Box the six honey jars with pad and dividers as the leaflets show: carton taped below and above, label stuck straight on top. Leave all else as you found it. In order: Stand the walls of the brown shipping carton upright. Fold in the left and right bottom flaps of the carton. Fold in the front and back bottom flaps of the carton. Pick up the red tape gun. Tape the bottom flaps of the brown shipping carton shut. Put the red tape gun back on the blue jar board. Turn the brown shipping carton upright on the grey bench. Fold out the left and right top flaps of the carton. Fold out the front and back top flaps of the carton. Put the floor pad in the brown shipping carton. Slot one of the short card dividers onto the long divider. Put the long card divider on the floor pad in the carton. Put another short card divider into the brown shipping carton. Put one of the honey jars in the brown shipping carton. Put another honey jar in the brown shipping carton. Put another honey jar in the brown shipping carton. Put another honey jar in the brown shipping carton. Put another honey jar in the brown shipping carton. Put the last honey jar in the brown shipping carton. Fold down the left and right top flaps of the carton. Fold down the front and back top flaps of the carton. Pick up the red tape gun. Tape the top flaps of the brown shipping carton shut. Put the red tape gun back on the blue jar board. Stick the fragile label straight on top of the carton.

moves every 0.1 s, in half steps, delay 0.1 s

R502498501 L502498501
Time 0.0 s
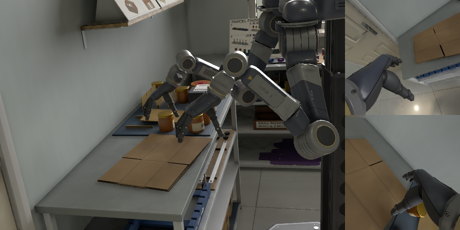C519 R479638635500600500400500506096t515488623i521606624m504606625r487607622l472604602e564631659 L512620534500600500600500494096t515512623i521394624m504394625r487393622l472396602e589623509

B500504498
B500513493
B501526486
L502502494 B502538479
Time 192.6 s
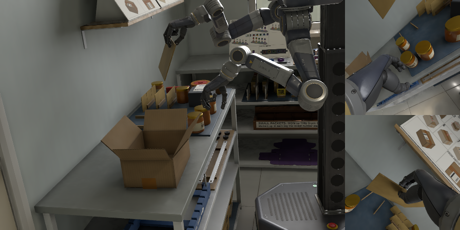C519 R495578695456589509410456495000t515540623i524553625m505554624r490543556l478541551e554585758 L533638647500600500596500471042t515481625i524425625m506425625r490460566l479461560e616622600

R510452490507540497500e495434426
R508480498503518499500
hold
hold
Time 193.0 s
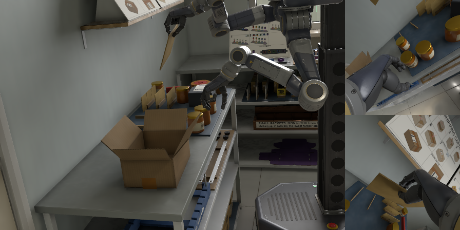C519 R497568693462589524412457519000t515540623i524553625m505554624r490543556l478541551e552571743 L533638647500600500596500471042t515481625i524425625m506425625r490460566l479461560e616621600

hold
hold
B500501500
B499505500
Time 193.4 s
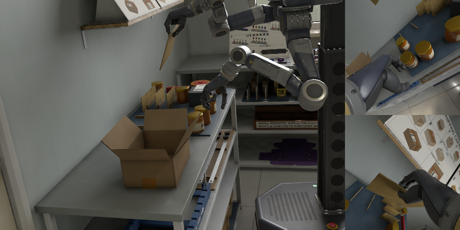C519 R497568693462589525412457519000t515540623i524553625m505554624r490543556l478541551e552572743 L533638647500600500596500471042t515481625i524425625m506425625r490460566l479461560e616622601

R502498501 B498512500
Rm500491495 B497519500
B496527500
B494534500
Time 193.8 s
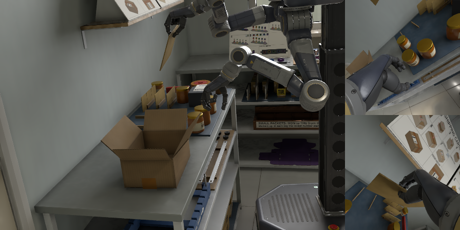C519 R497568689462589524412457519000t515540623i524553625m506554624r490543556l478541551e552571738 L533638643500600500596500471042t515481625i524425625m506425625r490460566l479461560e616621596

B493540500
B493545501
B492549501
B491554500
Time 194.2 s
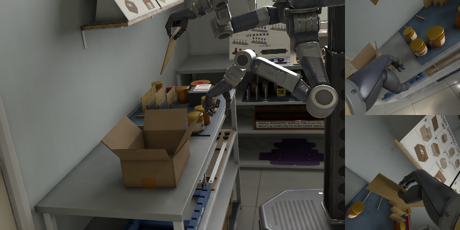C519 R498568671462589524412457519000t515540623i524553625m506554624r490543556l478541551e553571720 L534638625500600500596500472042t515481625i524425625m506425625r490460566l479461560e617621578

B491558500
B490560500
B490562500
B490563500
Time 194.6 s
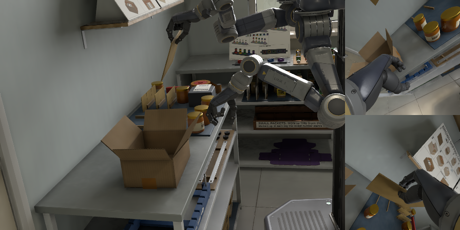C519 R500568645462589525412457519000t515540623i524553625m506554624r490543556l478541551e554571695 L536638599500600500596500472042t515481625i524425625m506425625r490460566l479461560e619621553

B490563501
B489562501
B490560500
B491557500
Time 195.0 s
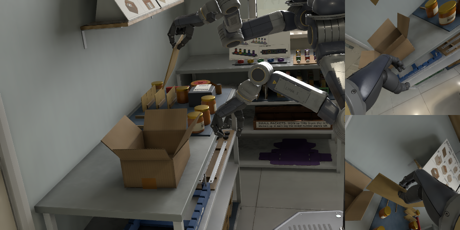C519 R501568616462589525412457519000t515540623i524553625m506554624r490543556l478541551e556571666 L538638570500600500596500472042t515481625i524425625m506425625r490460566l479461560e621621524

B491554500
B491550500
B492545500
B494540500
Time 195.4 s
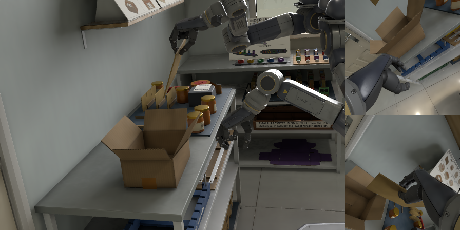C519 R503568591462589525412457519000t515540623i524553625m506554624r490543556l478541551e558572642 L539638546500600500596500472042t515481625i524425625m506425625r490460566l479461560e622622500

B495534500
B496527500
B497519501
B498512500
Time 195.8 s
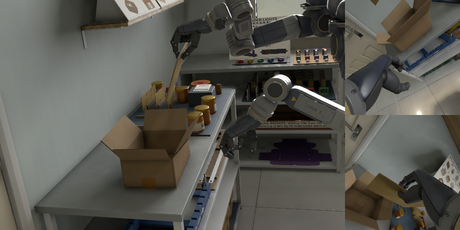C519 R504568576462589525412457519000t515540623i524553625m506554624r490543556l478541551e558572626 L540638530500600500596500472042t515481625i524425625m506425625r490460566l479461560e623622484

Rt501512496i497491496
hold
hold
hold
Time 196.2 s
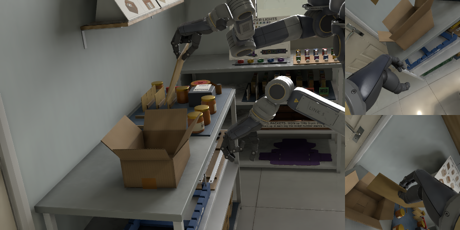C519 R504568573462589525412457519000t515539623i523553624m506554624r490543556l478541551e559572623 L540638527500600500596500472042t515481625i524425625m506425625r490460566l479461560e623622481

hold
R472530498
R441562498
R427574501
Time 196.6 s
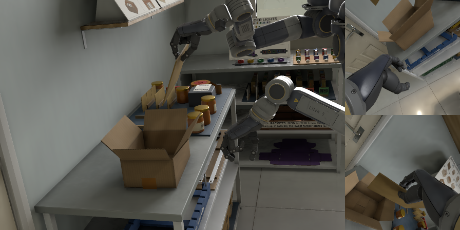C519 R502571573462589524412457519000t515539623i523553624m506554624r490543556l478541551e559573623 L541638527500600500596500472042t515481625i524425625m506425625r490460566l479461560e624621481

R428572499500498500500
R431572499
R432572497499498502500 L503498502
R432572497
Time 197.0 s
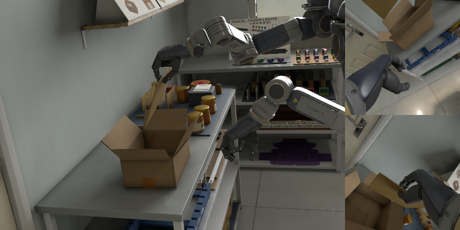C519 R485587572463589525411458518000t515539623i523553624m506554624r490543556l478541551e560579622 L540638527500600500596500472042t515481625i524425625m506425625r490460566l479461560e623621481

R435568499499498502500
R460542502e502498487
R489512502
hold
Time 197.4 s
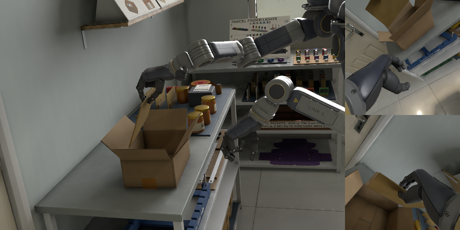C519 R472601571463590524411458518000t515539623i523553624m506554624r490543556l478541551e561580618 L540638527500600500596500472042t515481625i524425625m506425625r490460566l479461560e623622481

R503498502
hold
hold
hold
hold
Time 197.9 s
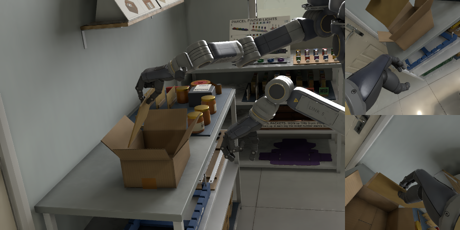C519 R472601571462589524411457518000t515539623i523553624m506554624r490543556l478541551e561580618 L540638528500600500596500472042t515481625i524425625m506425625r490460566l479461560e623622481

hold
R504498505
hold
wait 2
R504512508488502497500
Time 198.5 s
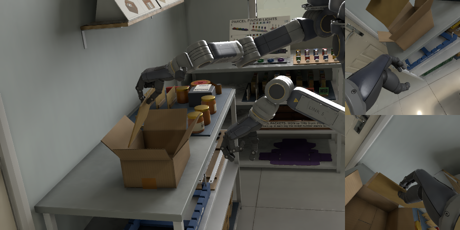C519 R472601572462589524411457518000t515539623i523553624m506554624r490543556l478541551e561581619 L540638528500600500596500472042t515481625i524425625m506425625r490460566l479461560e623622481

R507530512480502494500
R501544513485502497500
R495552507496500502500
R492556504499500504500t500512495
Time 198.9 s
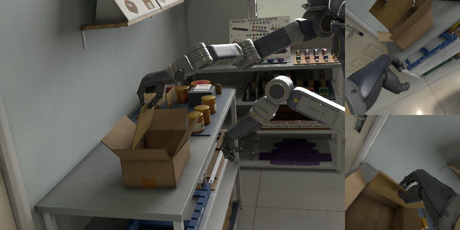C519 R472607573465592515410462523000t515539623i523553624m506554624r490543556l478541551e562585622 L540638528500600500596500472042t515481625i524425625m506425625r490460566l479461560e623622481

R493558503499500504500
R495556504501500506500
R497552505
R501548503501500506500
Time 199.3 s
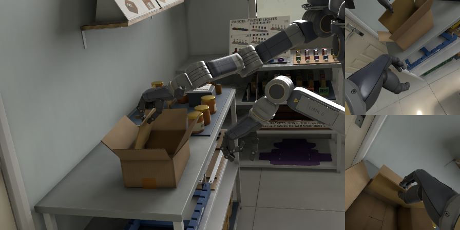C519 R470620573461591516412459522000t515539623i523553624m506554624r490543556l478541551e564590621 L540638527500600500596500472042t515481625i524425625m506425625r490460566l479461560e623622481

R503542499501500506500
R504538501501500506500
R506536502502500508500
R512534501504500512500
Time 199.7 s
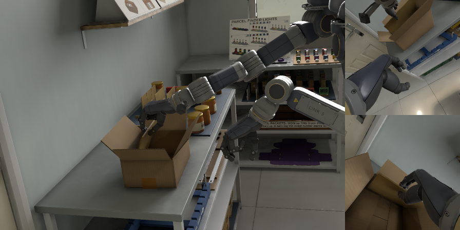C519 R470630573458589516413455522000t515539623i523553624m506554624r490543556l478541551e566595620 L540638528500600500596500472042t515481625i524425625m506425625r490460566l479461560e623621481

R517528500504500515500e508516503
R513514499500500510500
R505504503499500504500
hold
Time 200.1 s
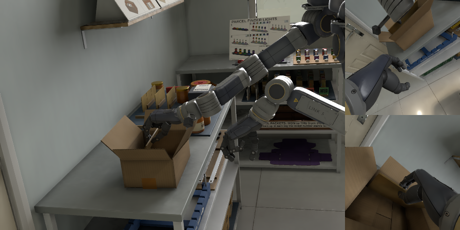C519 R472636573451585518417448521000t515539623i523553624m506554623r490543556l478541551e567598621 L540638528500600500596500472042t515481625i524425625m506425625r490460566l479461560e623621481

R502498501
hold
Rt500509497i499494497m500494496
Rt500503499i500498499m500498499
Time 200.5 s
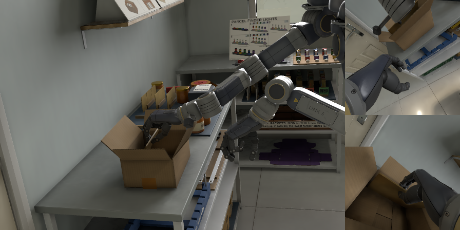C519 R471636573450585518418447521000t515539623i523553624m506554624r490543556l478541551e567598621 L540638528500600500596500472042t515481625i524425625m506425625r490460566l479461560e623621481

Rt500499500i500501500m500501500
Rt500498500i500502500m500502500
Rm500502500
hold
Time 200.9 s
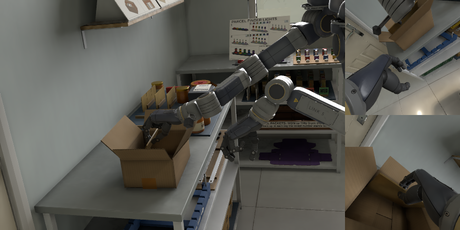C519 R471636573450585518418447521003t515537623i523555624m506555624r490543556l478541551e567598621 L540638528500600500596500472042t515481625i524425625m506425625r490460566l479461560e623621481

Rt500497500i500504500m500503500
Rt500492501i500509501m500508501r500498503l500499502
Rt500492501i500509501m500508501r500497504l501498506
Rt500494501m500506501r500498507
